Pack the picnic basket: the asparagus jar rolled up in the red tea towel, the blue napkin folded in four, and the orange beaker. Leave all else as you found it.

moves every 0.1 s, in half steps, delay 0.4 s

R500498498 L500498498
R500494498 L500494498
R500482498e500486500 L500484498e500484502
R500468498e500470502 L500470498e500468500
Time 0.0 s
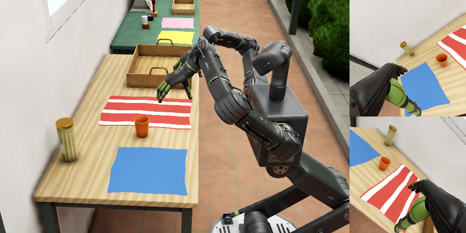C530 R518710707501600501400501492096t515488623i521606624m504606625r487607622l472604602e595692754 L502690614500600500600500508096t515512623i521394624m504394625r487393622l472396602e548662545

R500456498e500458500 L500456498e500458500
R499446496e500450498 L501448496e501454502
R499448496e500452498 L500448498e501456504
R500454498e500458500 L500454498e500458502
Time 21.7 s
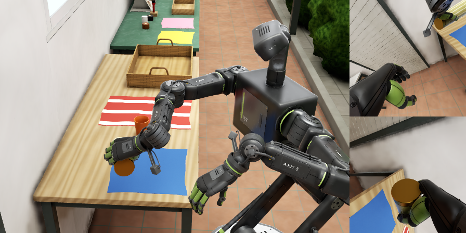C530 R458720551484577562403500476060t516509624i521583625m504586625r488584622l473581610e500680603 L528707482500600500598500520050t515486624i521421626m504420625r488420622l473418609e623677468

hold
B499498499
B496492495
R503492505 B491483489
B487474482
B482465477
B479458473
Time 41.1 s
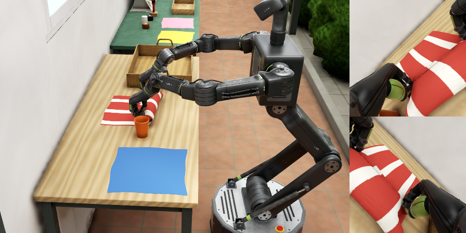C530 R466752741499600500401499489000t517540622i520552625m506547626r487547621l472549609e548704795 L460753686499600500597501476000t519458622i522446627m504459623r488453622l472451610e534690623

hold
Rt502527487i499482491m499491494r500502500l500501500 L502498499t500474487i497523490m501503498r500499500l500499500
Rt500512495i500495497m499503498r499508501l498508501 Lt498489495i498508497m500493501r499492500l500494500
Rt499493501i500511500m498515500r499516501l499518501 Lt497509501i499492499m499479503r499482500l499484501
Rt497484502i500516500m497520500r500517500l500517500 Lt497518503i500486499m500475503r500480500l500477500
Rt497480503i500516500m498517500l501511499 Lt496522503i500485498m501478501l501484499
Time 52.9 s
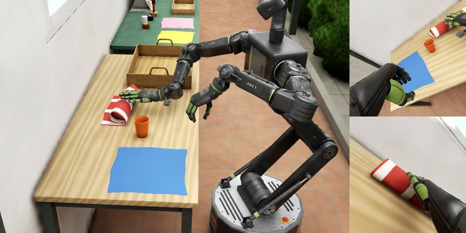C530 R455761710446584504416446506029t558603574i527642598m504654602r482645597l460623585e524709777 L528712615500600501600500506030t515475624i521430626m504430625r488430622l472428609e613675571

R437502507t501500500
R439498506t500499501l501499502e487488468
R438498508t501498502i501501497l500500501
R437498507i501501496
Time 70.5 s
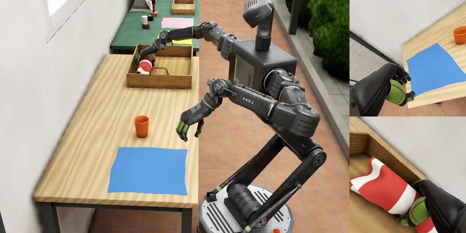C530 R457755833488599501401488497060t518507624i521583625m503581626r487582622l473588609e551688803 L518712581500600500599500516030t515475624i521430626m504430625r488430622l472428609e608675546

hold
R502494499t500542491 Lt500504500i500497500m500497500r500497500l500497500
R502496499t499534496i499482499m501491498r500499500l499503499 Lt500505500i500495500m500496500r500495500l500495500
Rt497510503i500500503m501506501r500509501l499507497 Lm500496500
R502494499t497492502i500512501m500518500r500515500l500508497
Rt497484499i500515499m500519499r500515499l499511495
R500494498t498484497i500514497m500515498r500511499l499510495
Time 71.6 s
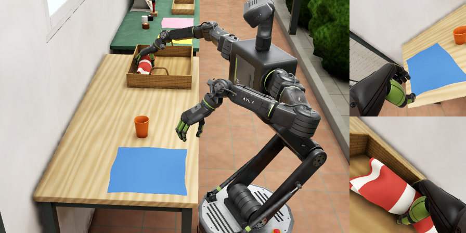C530 R457755833489599501401489497081t516499626i521595626m504597626r487596622l473596607e551688803 L518712581500600500599500516040t515480624i521426626m504426625r488425622l472423609e608675546

R509416498498500500500i500499500e514502503 L486502505500498500500
R505410495e505500503 L486502505
R502402490 L482502506500498500500
R501402480500498498500 L480500507
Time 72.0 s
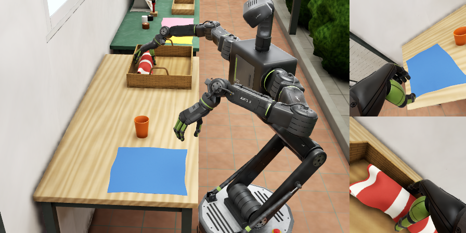C530 R458746833489599501401489497096t515491624i521603625m504602625r487602622l472600605e554687804 L516712582500600500599500517040t515480624i521426626m504426625r488425622l472423609e605675546

R498422450500496498500 L477500509500498500500
R493446418500494498500 L475502510
R493474400500494498500 L475502510500498502500
R492490395500494500500 L475502510501496502500
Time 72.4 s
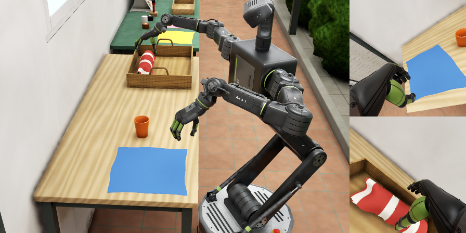C530 R459727832489599500401489497095t515491624i521602625m504602625r487602622l472600604e557687805 L512713583500600500598500518040t515480624i521426626m504426625r488425622l472423609e601674547

R493498393500494498500 L475502510
R495500394500492498500e497500497 L475502510500498500500
R493500393500492498500e491502496 L475500508500498500500
R493500393499494498500e482498498 L477500511500498500500
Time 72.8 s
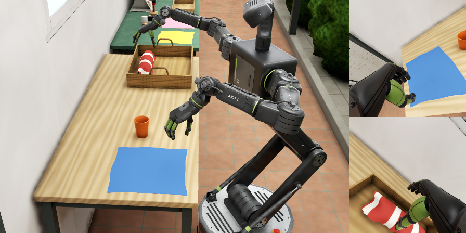C530 R458715817490599500401490493095t515491624i521602625m504602625r487602622l472600604e559685805 L507714586500600500598500519040t515480624i521426626m504426625r488425622l472423609e595674548

R493500393499494498500e476496496 L477502511500496500500
R493500393500492498500e470496495 L475504510
R493498393500492500500e463496493 L475500510500498502500
R493498393500494500500e457498490 L477500511500498502500
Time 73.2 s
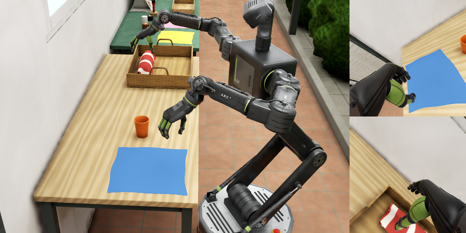C530 R457715794491600501401491488095t515491624i521602625m504602625r487602622l472600604e559685805 L501714588500600500598500521040t515480624i521426626m504426625r488425622l472423609e588673550

R494500396500494498500 L477502511
R494498396500492498500 L477500511500498500500
R495498394499492498500 L475500510500496500500
R495500392499494498500 L475500510
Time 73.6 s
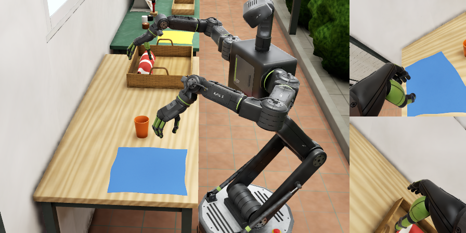C530 R455716768492600500402492483095t515491624i521602625m504602625r487602622l472600604e550684803 L494715591500600500597500524040t515480624i521426626m504426625r488425622l472423609e581672552

R495500394500494498500 L477502509501498502500
R495498394500492500500 L477500509501498502500
R495498394500492500500e430492456 L479500511500496500500
R495498394500494498500e430490450 L478500513
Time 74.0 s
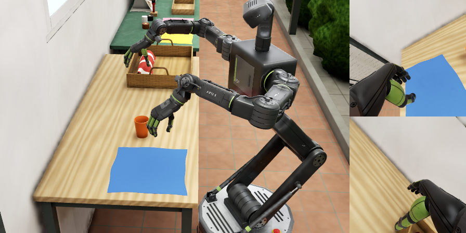C530 R454716748494600500403494478095t515491624i521602625m504602625r487602622l472600604e541683800 L489715593500600500597500525040t515480624i521426626m504426625r488425622l472423609e576672555

R494500396500494498500e430492442 L477502511500498502500
R492500395500494500500e433494438 L477504509
R495496394500494500500 L479500509500498500500
R495496394500492500500 L479496509500496500500
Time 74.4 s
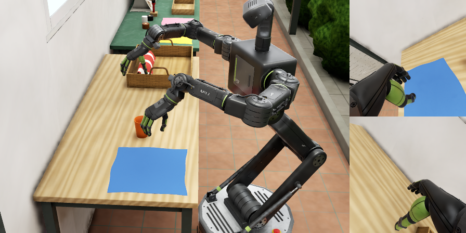C530 R453717725495600500404495473095t515491624i521602625m504602625r487602622l472600604e526683792 L483716596500600501596500527040t515480624i521426626m504426625r488425622l472423609e570672558

R495500394500492498500 L481500510
R495500394500494498500 L482500508
R494500396500494500500 L486500507
R494498396500494500500e459492414 L490498506500498502500e489492512
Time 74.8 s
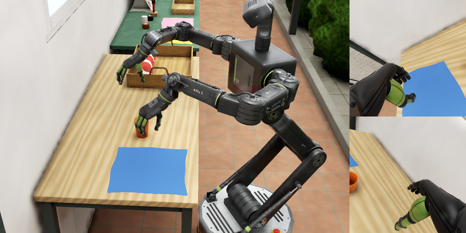C530 R451717702496600500405496469095t515491624i521602625m504602625r487602622l472600604e511681778 L478717598500600500596500529040t515480624i521426626m504426625r488425622l472423609e565672561

R496498396500492500500e466488412 L491498504
R497498401500494500500 L491498504
R496500421500496500500 L492500506500498500500
R498500442500496500500 L492500506
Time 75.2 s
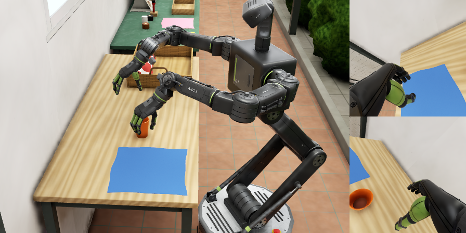C530 R450718679497600500407498464095t515491624i521602625m504602625r487602622l472600604e499681760 L473717600500600500595500530040t515480624i521426626m504426625r488425622l472423609e561672564

R501498471 L495498503
hold
hold
hold
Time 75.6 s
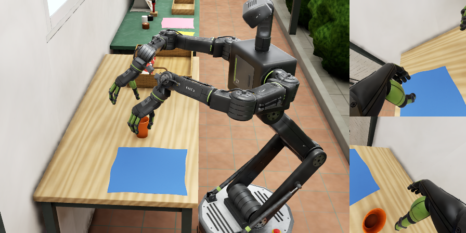C530 R449718658498600501409499460095t515491624i521602625m504602625r487602622l472600604e494679742 L471717601499600500595501531040t515480624i521426626m504426625r488425622l472423609e559671566

hold
R500498502
R500500502 L502498499
hold
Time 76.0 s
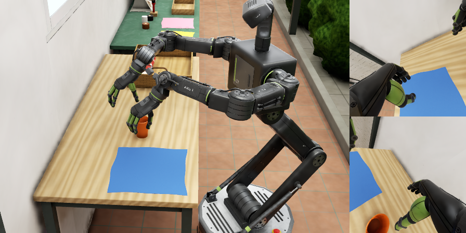C530 R449718654498600501409499459095t515491624i521602625m504602625r487602622l472600604e493679739 L470717601499600500595501531040t515480624i521426626m504426625r488425622l472423609e559671567

hold
hold
B500502499
B499509495
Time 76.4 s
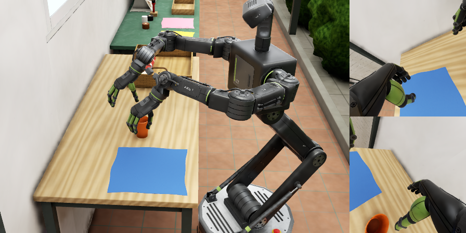C530 R448718654498600501409498459095t515491624i521602625m504602625r487602622l472600604e493679739 L470718601499600500595501532040t515480624i521426626m504426625r488425622l472423609e559671567

B498518489
R505496495500500500500 B498528483
L506498491502500500500 B497536479
B496545474
B496551470
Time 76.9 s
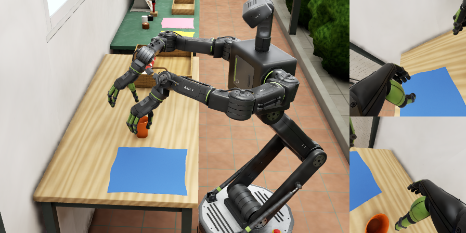C530 R449718655498600500409499460095t515491624i521602625m504602625r487602622l472600604e496679737 L470718601500600500595501531040t515480624i521426626m504426625r488425622l472423609e559671564

B496557467
L502498500 B495560465
B495563463
B496565461
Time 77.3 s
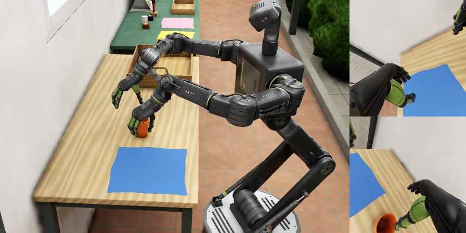C530 R454718650498600500406499465095t515491624i521602625m504602625r487602622l472600604e504679731 L472718595500600500597500525040t515480624i521426626m504426625r488425622l472423609e559671554

B496565461
B495564462
B495561465
B496557467
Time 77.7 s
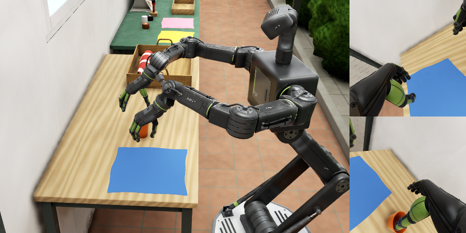C530 R463718642498600500403499475095t515491624i521602625m504602625r487602622l472600604e521679717 L475718586500600500599500515040t515480624i521426626m504426625r488425622l472423609e556671536

B497551470
R501498504 B497545473
B497537478
B497528483
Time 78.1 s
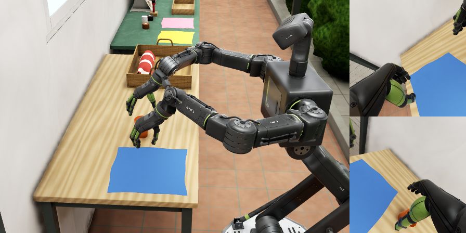C530 R471718632499600501401499486095t515491624i521602625m504602625r487602622l472600604e538679701 L476718575500600501600500503040t515480624i521426626m504426625r488425622l472423609e552671517

B498519488
L503496505 B499509494
hold
hold
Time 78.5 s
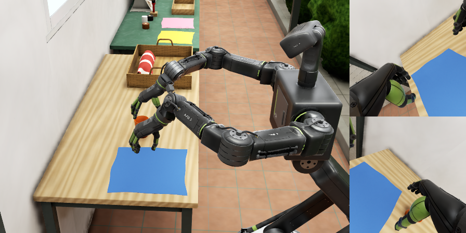C530 R476718625499600501400499494095t515491624i521602625m504602625r487602622l472600604e548679688 L476718567500600501600500495040t515480624i521426626m504426625r488425622l472423609e547671503

hold
hold
hold
R503520497t500507500i500492500m500492500r500493500l500494503 L503520497t500502500i500498500m500498500r500498500l500498500
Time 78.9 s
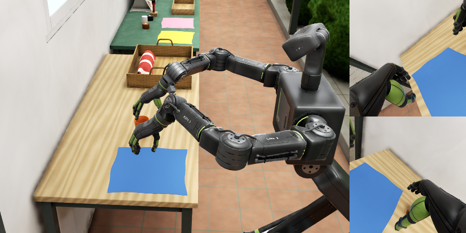C530 R477718623498600501400499497095t515491624i521602625m504602625r487602622l472600604e551679685 L477718565500600501600500493040t515480624i521426626m504426625r488425622l472423609e545671500

R502546500t500512500i500487500m500487500r500488500l500489505 L500548498
R500572502t500511500i500488500m500487500r500488500l500489504 L500574500
R500586500t500510500i500489500m500488500r500488500l500489502 L498588500
R502594499500502500500t500512500i500488500m500488500r500488500l500489500 L500594498e495546503
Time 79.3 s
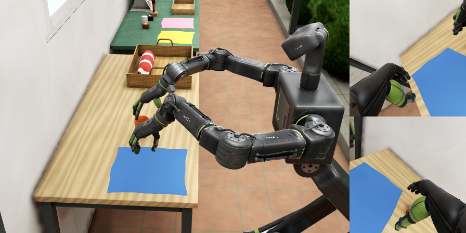C530 R477718623498600501400498497094t515492624i521601625m504602625r487602622l472600605e551680684 L477718566499600501600501493040t515480624i521425626m504425625r488425622l472423609e545672500

R502592499t500512500i500489500m500489500r500489500l500496500 L500594498e495542505
R502588499t500509500i500495500m500495500r500495500l500496500e499536494 L500590498e498544508
R502580499t500503500i500498500m500497500r500497500 L500584498e498542508
R500560500t500499500i500499500m500500501 L502564499
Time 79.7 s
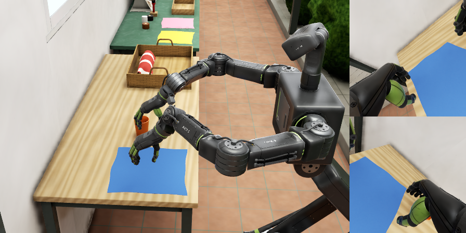C530 R477732623499600501400499497067t515505625i521587625m504587625r487588622l473587609e551687685 L476732566500600500600500493043t515482624i521424626m504424625r488423622l472421609e545679500

R502544500t500505499i500495499m500497500 L502546500500502500500
R502528500t500500499i500499500m500499500 L502530500
R504522501t500501500 L502522499
R502512500 L502512499
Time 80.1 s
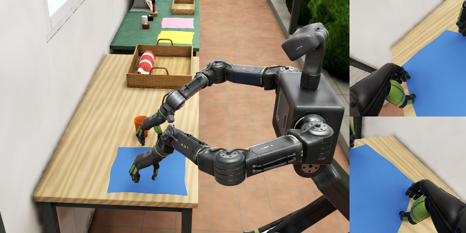C530 R477752623499600501400499497046t515516625i521577625m504577625r487578622l473580609e551695684 L476752565500600500600500492043t515482624i521424626m504424625r488423622l472421609e544688501

Rm500501500 L502508499t501500500
hold
Lt501501500
Rt500504500i500495500m500495500r500495500l500496500 L502508499t501496500i500506500m500505500r500505500l500505500
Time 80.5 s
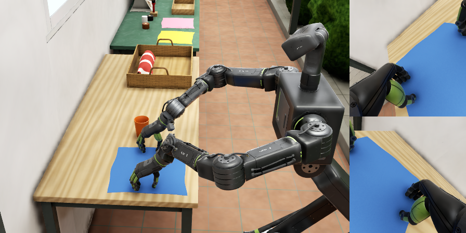C530 R477759623498600501400498497042t515517624i521575625m504575625r487577622l473579609e551699683 L476760565500600501600501491044t514482624i521424626m504424625r488423622l472421609e544692502

R502510500 L502510499
R502512500i500495500m500495500r500495500l500496500 L502512499i500506500m500505500r500505500l500505500
Rt500505500i500494500m500495500r500495500l500496500 L502514499t500496500i500506500m500505500r500506500l500505500
Rm500495500r500495500l500496500 Li500506500m500505500l500505500
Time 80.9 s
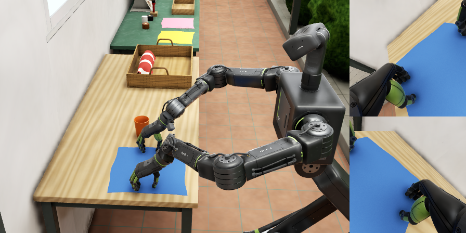C530 R477759623499600500400499497043t515518624i521576625m504576625r487577622l473579609e551699683 L476760565500600501600500491044t515482624i521424626m504424625r488423622l472421609e544693502

Ri500494500m500495500r500495500l500495500 Lt500495500i500506500m500505500r500506500l500505500
Rt501500500i500494500m500495500r500495500l500495500 Lt501500500i500506500m500505500r500506500l500505500
Ri500494500m500495500r500495500l500495500 Li500507499m500505500r500506500l500505500
Ri500494500m500495500r500495500l500495500 Li500507499m500505500r500506500l500505500
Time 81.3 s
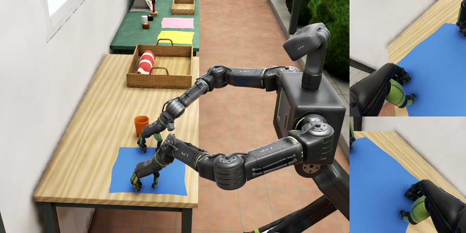C530 R477759623499600500400499497036t515518624i521570626m504570625r487571622l473574609e551699682 L476760565499600501600501491037t515482624i521430626m504430625r488430622l472428609e544693502

R504514501i500493499m500495500r500495500l500495500 Li500506500m500505500r500506500l501505500
Ri500493499m500495500r500495500l500495500 Li500504500m500504500r500506500l501505500
Ri500494500m500495500r500495500l500495500 Li500505500m500504500r500506500l500505500
R504512501i500495500m500495500r500495500l500495500 L505512497i500505500m500505500r500506500l500505500
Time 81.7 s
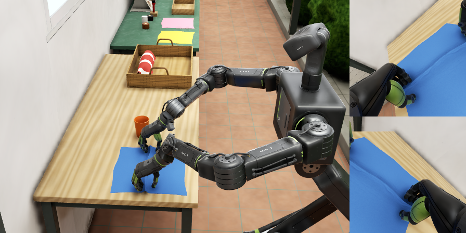C530 R477759623498600500400498497031t514518624i521564626m504563625r487564622l473568609e551699682 L476760565499600501600501491031t514482624i521437626m504436625r488437622l472434609e544693502

Ri500495500m500495500r500495500l500495500 Li500505500r500506500l500505500
Ri500494499m500495500r500494500l500495500 Li500506500m500505500r500506499l500505500
R506510501i500494499m500495500r500494500l500495500 L505510497i500506499m500505500l500505500
Ri500495499m500495500r500494500l500495500 Li500500499m500505500l500505500
